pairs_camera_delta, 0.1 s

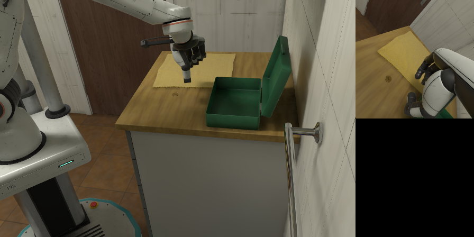R 39 -154 1143, 22 77 60, 3 -62 79, 25, tips 23 32 156, 24 95 157, 9 62 105, -14 57 94, -30 55 84. Camera 620, -9 -81 -57

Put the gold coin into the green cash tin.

position x=-22 y=+22 z=+32 rotation rx=-2.2 ry=-3.9 rz=+3.2 grip=-6 thumb thumb_x=+0 thumb_y=+5 thumb_z=+2 index index_x=+1 index_y=-8 index_z=-2 middle middle_x=+0 middle_y=+0 middle_z=-3 ring ring_x=+0 ring_y=+1 ring_z=-3 little little_x=+0 little_y=+0 little_z=-2
